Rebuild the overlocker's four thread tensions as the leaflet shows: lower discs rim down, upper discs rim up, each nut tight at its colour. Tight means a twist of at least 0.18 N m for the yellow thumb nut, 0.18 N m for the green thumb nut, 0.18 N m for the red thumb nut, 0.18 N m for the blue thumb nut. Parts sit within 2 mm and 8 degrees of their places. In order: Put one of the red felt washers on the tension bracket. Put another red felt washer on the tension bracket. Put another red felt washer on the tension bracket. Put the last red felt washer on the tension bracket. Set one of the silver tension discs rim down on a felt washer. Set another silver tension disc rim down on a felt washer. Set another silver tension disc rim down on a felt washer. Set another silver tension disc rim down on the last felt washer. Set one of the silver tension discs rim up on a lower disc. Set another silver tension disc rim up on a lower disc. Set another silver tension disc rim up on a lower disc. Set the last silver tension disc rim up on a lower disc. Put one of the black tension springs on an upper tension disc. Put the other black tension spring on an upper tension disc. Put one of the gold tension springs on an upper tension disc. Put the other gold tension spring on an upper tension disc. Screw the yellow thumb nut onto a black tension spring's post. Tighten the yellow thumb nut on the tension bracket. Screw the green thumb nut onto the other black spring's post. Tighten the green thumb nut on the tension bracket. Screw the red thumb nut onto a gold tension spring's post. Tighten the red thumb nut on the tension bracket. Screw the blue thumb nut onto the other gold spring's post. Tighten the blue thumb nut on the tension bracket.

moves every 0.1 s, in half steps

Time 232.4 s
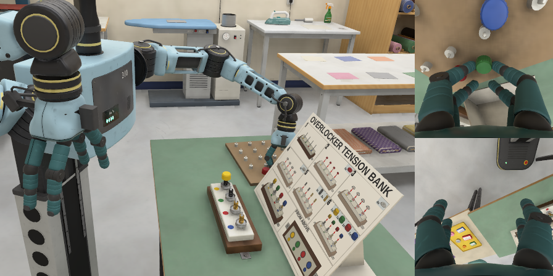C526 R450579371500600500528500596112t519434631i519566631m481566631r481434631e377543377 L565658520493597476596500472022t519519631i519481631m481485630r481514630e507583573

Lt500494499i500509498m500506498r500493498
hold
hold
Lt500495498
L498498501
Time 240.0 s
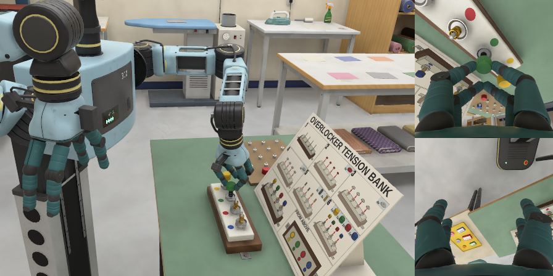C526 R450579371500600500528500596112t519434631i519566631m481566631r481434631e377544377 L524641473514597521416501555019t519518631i519482631m481494627r481505627e518574537

L510500489502660499500
L507500486500652500500t500490497i500515494m500506498r500494497
L504500489500616500500t500497499i500505498m500502499r500498499
L502498495500572500500t500501500i500499500m500499500r500501500
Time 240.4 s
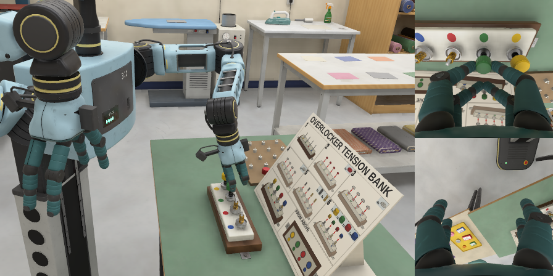C526 R450579371500600500528500596112t519434631i519566631m481566631r481434631e377544377 L525641471525597503488500599021t519518631i519481631m481493627r481506627e518572543

Lt500504500i500497500m500497500r500503500
L498500501500514500500t500505500i500496500m500495500r500505500
Lt500506500i500494500m500489502r500512502
Lt500503500i500497500m500488503r500513503
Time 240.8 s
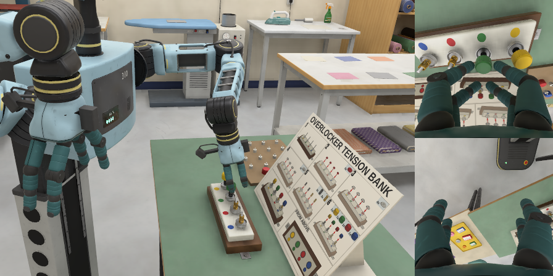C526 R450579371500600501528500596112t519434631i519566631m481566631r481434631e377544377 L526641470526597500498500600031t519523631i519476631m481486628r481513628e518572545

Lm500489503r500512503
Lm500493502
L499498503500492500500m500496501r500505501
L497492508500450500500
